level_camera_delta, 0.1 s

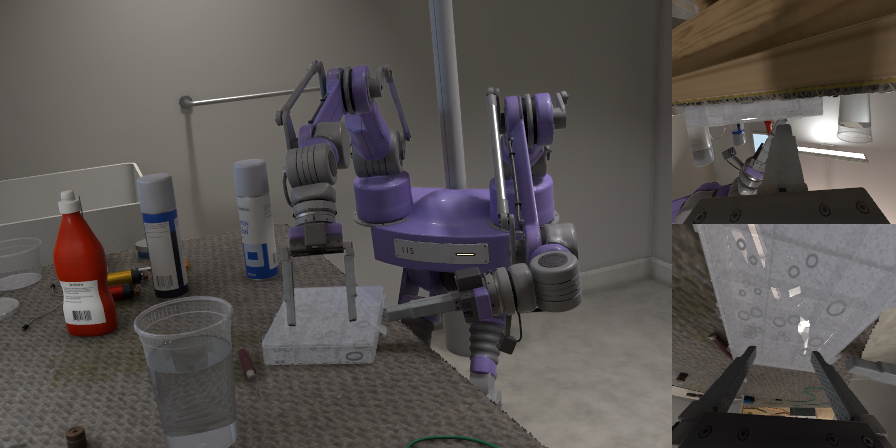R -59 440 1029, 0 84 -54, 100 0 0, 80. L 50 441 1018, -99 15 5, -5 1 -100, 0. Camera 488, -2 28 96, 100 8 0

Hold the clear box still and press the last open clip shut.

R500511500501500499501 L495509484500499500501
